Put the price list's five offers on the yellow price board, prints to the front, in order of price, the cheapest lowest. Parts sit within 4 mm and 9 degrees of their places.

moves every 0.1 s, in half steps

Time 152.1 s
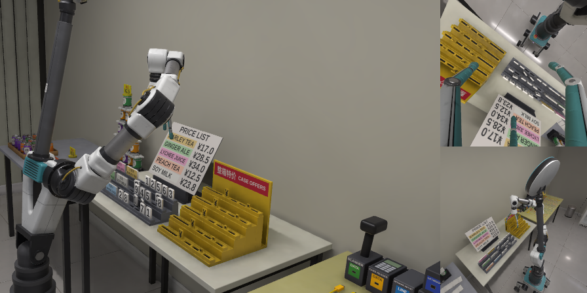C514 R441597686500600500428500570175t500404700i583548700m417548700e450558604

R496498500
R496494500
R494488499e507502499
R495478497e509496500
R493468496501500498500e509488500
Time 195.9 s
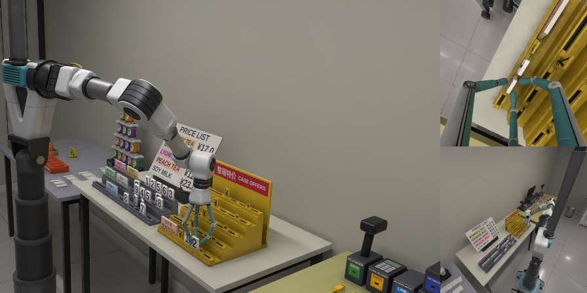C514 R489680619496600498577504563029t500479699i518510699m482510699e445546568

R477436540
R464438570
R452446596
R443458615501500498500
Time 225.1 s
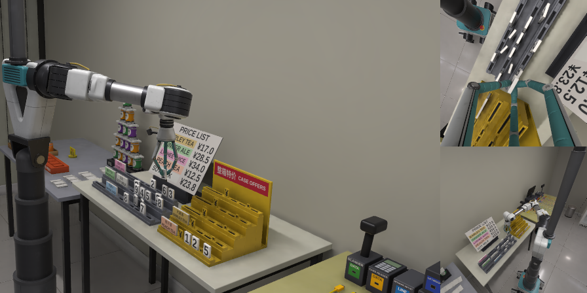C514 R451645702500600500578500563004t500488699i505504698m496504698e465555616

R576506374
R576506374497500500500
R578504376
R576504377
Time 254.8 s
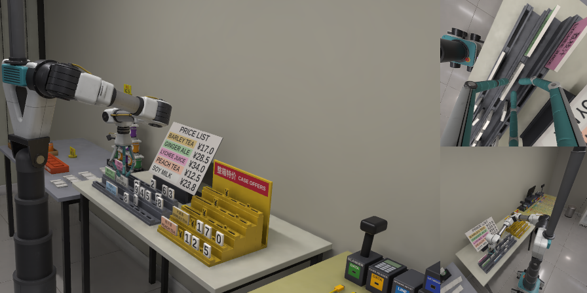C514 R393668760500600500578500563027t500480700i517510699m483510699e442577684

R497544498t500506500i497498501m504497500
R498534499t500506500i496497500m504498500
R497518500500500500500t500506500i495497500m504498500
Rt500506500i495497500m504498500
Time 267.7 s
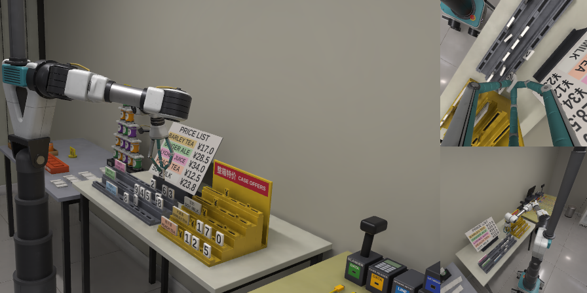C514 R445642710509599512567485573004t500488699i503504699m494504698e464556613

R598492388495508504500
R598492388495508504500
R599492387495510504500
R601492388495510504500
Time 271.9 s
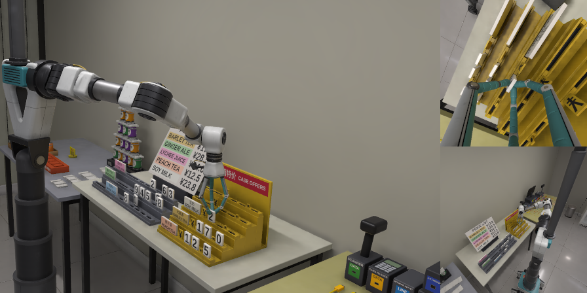C514 R503662646503600502576497565007t500485699i505504699m493504698e452548577

R497490500t500498500i503501500m498501500
R497474500t500493500i511506500m492504501
R493460502t500495500m492505501
R477448517t500498500i508504500m493504501
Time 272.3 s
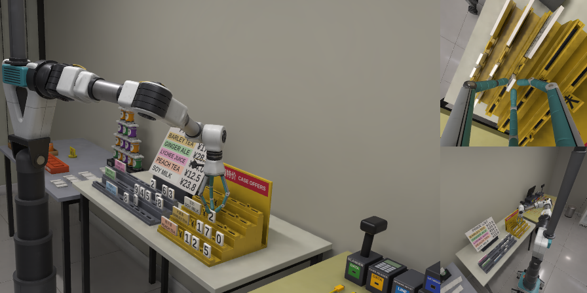C514 R503659647503600502576497565024t500479699i515509699m486508698e451548577

R455446539502498497500t500501500
R429458567504496495500m498501501
R407474585506494492500
R393488597509492492500
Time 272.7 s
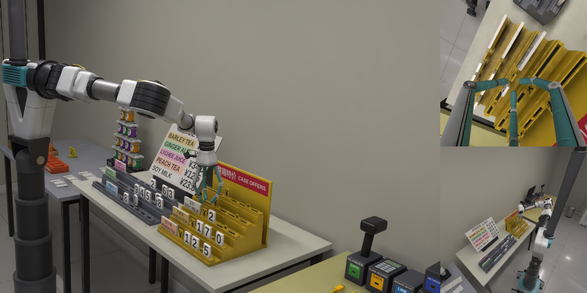C514 R494653655505600504575494566028t500479699i518510699m483510699e451547576

R389498602510490490500
R388502603512490491500
R385504604512490491500
R385504604512492491500
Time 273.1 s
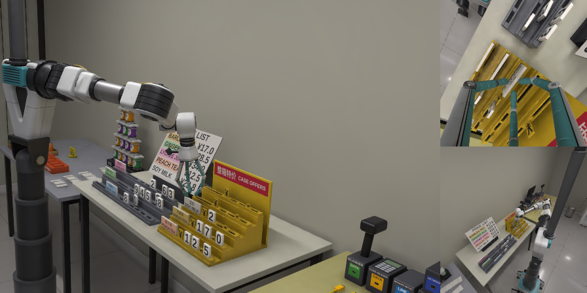C514 R478653672510599509571486569028t500480699i518510699m482510700e453550580

R385506604512492491500
R385506604512492491500e527540566
R385506604510490490500e529544575
R388510603510490490500e527550583
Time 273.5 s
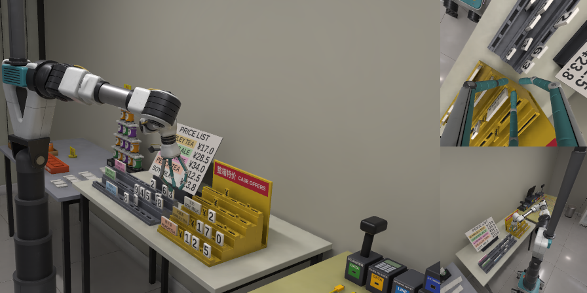C514 R460654688514598515567479572028t500480699i518510699m482510700e458556591

R393518597510492490500e522556590
R411536580508494493500e516552581
R434550560e509550564
R460550535e502538540
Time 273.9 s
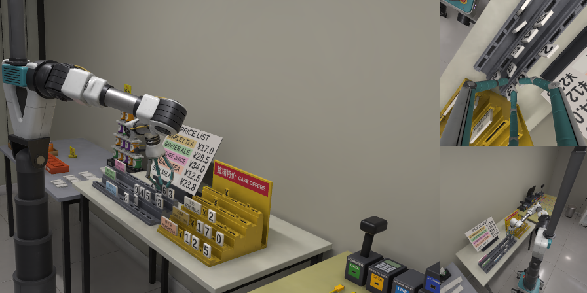C514 R447658702518596520563474573028t500480699i518510699m482510700e461565605

R478544516e498526519
hold
R496514499
hold
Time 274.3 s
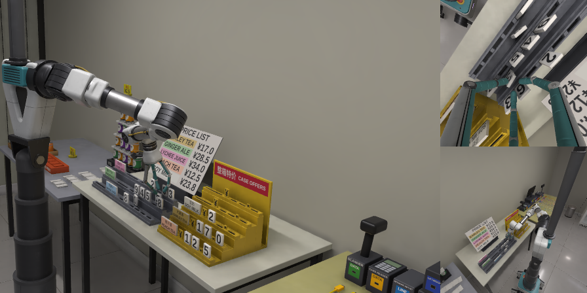C514 R444665705518596520563473573028t500480699i518510699m482510700e461569608

hold
hold
hold
R497504500501500498500
R499510502
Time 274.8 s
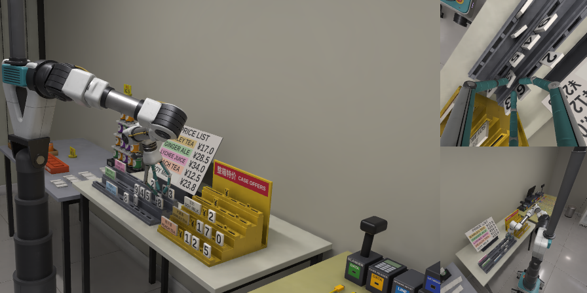C514 R444666705518596521562472573028t500480699i518510699m482510700e461569608

R497520500
R497526500t500503500i498499500m503498500
R497524500t500505500i496498500m504497500
R496518502t500505500i496498500m504497500
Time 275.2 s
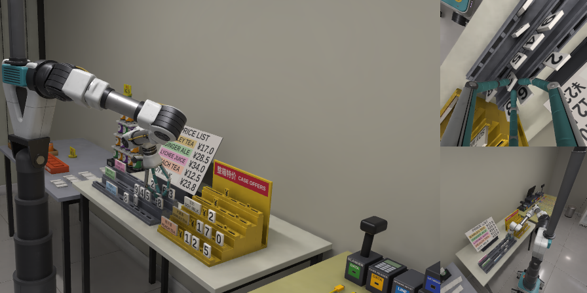C514 R444670705518596521562472573021t500484699i515509699m486508700e461571609

R497510500502500501500t500505500i496498500m505497500
Rt500505500i496497500m505498500
Rt500505500i496497500m505498500
Rt500499500i496497500m501499500
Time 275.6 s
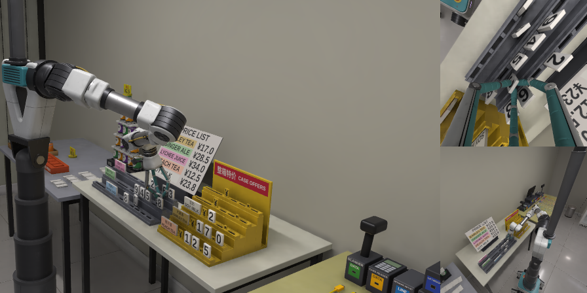C514 R444671705518596521563472573012t500488700i511507700m490507700e460571609

R497496500t500499500i495497500
R497492500i495497500
R497480500i495497500
R496462499t500502499i498499499m501499499
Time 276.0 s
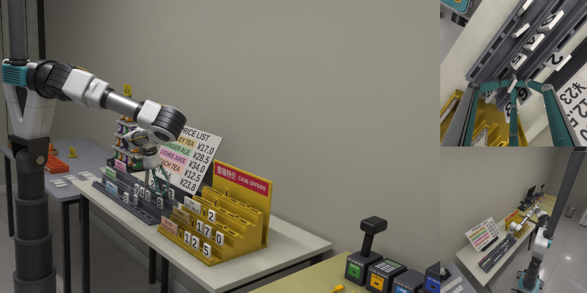C514 R444669705518596521563472573009t500486700i506504700m490506700e461571609

R496436499t500506498i495496497m507496497
R497412498t500510496i491493495m511493495
R511390489496502502500t500512496i487491494m513492495
R525382474492506507500m510493496
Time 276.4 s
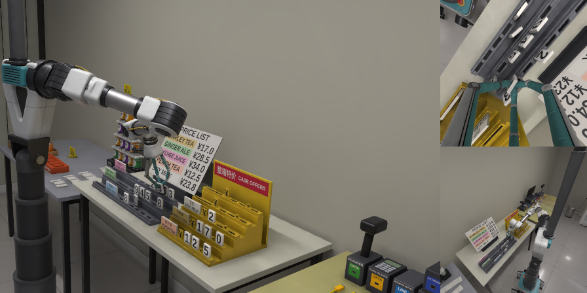C514 R444658704518596521563472573004t500488699i505504699m495504698e461566606

R547396455486514515500
R565420439480522520500
R578448424477526523500
R587466416479524521500
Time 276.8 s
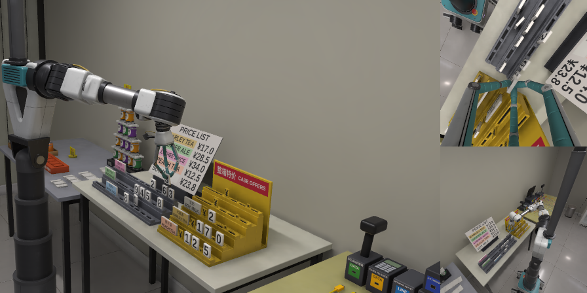C514 R455644694509599509573487567004t500488699i504504699m495504698e461557599

R594478406483518515500
R598484398
R601488394
R604490391
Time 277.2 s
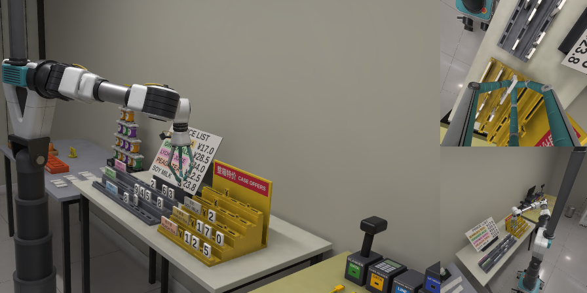C514 R469642680504600504577494563004t500488699i504504699m495504698e457551587

R604488391i489490494m509492496
R604488391
R604488391
R604490391
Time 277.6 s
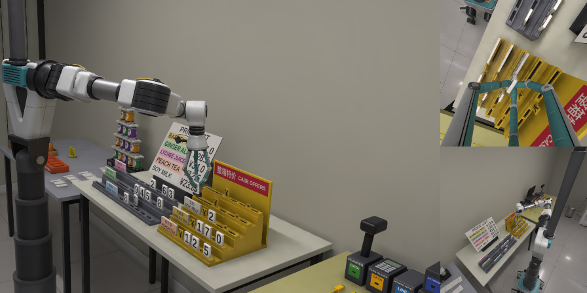C514 R488641660504600504577495563003t500488699i504504699m495504698e451546576

R605492392e473486459
R605498392e479492469
R599518397
R589538407
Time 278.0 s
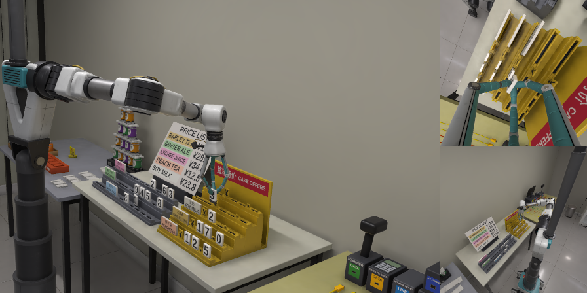C514 R503641646504600504577495563003t500488699i504504699m495504698e447544571

R562562432i490490495
R536576460
R515572481
R502554494
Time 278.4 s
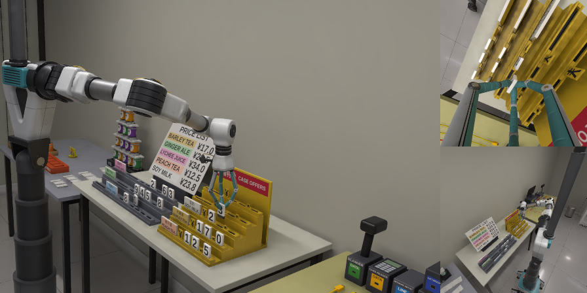C514 R511654637504600504577495563003t500488699i504504699m495504698e448545572

R497532498
hold
hold
hold
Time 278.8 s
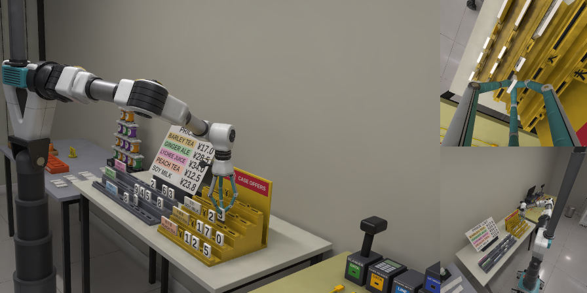C514 R511657637504600504577494563003t500488699i504504699m495504698e449546573

hold
R496502499499498504500
R493508500500496507500
R493512500498496509500
R496514499i490489495m508492496
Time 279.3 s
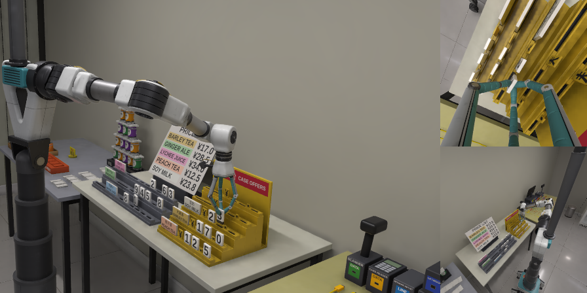C514 R511658637502600503577496564003t500488699i504504699m495504698e450547574

R496514499
R496514499
R496516499
R497516500
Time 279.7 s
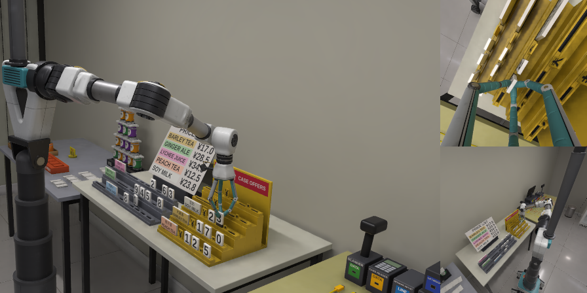C514 R511660637500600503576498565003t500487699i504503699m495503698e451548576

R497514500
R496512499
hold
hold
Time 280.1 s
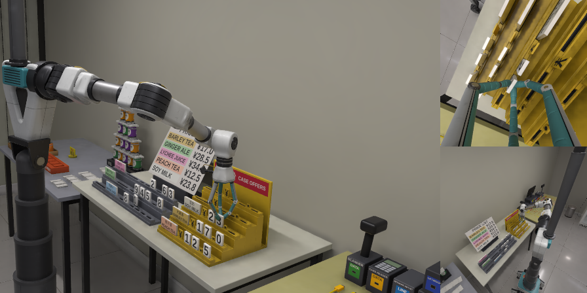C514 R511663637500600503576498565003t500487699i504503699m495503698e451548576

hold
Rt500509497i493492496m505494497
R497498500t500503499i498497499m502498499
R497496500t500499500i501500500m499500500
Rt500499500i501501500m499501500
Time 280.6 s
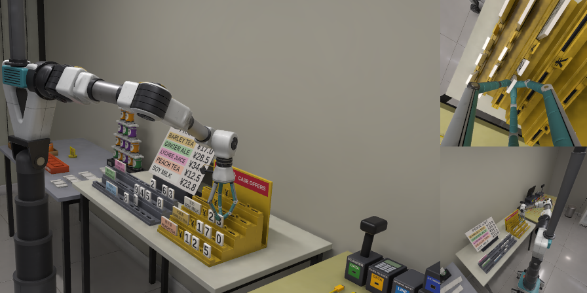C514 R511663636500600503576498565006t500486699i505504699m494504698e451548576

R497494500t500499500i502501500m498501500
R497490500t500498500i502501500m498501500
R496474499t500495500i507503500m494503500
R493460502t500493500i511505500m492505501
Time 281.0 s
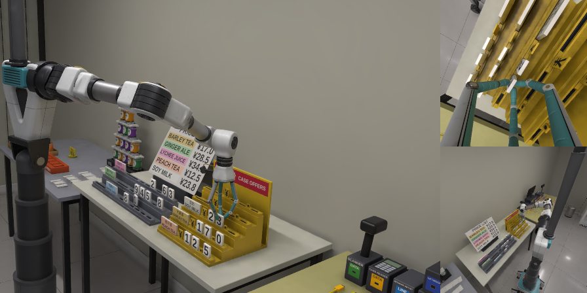C514 R511662637500600503576498565013t500483699i508506699m491506698e451548576

R473450519t500496500m492504501
R448450538t500499500
R419462564501500498500t500501500
R398480578504500495500
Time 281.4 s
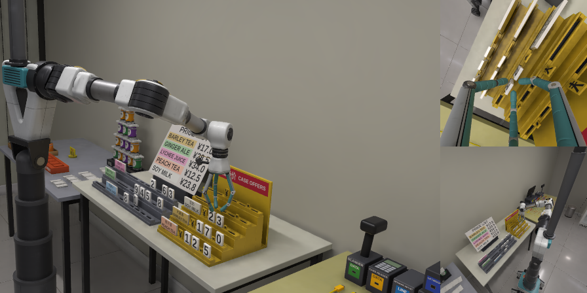C514 R505655641500600503576498564028t500479699i517510699m483510699e449546574

R384496590505500494500
R378506593505500494500
R376510596505500494500
R376512596508500493500
